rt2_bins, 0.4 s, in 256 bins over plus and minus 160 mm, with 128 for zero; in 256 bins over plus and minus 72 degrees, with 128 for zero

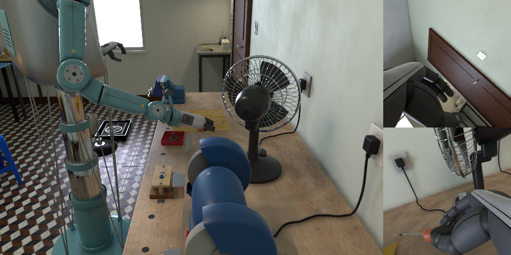R 359 -456 104, 78 31 -55, 37 -93 0, 20, tips 20 29 124, 21 64 125, 4 66 125. L 380 298 254, 71 25 -65, -64 -13 -75, 31, tips 15 -24 124, 21 -70 126, 4 -70 125. Base. Camera -321 -1303 577, 54 74 -41, 80 -59 -2

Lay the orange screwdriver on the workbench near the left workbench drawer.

0 126 129 108 129 127 125 240 128 128 128 128 128 128 128 128 128 128 128 128 128 128 128 173 128 128 128 128 128 128 128 128 128 128 128 128
